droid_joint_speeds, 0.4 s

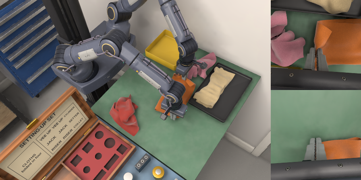R joints -28 67 -33 61 12 61 89, 609 -79 24, 0 0 -100, -99 -13 0, 2. L joints -12 47 -3 85 -22 54 24, 534 135 52, 0 0 -100, 1 -100 0, 4. Torso joints 525. Camera 889 -548 1091, -41 38 -83, 78 62 -10

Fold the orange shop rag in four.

[0.00, 0.00, 0.00, -0.01, 0.00, 0.01, 0.00, 0.85, 0.00, 0.00, 0.00, 0.00, 0.00, 0.00, 0.00, 1.00, 0.000]
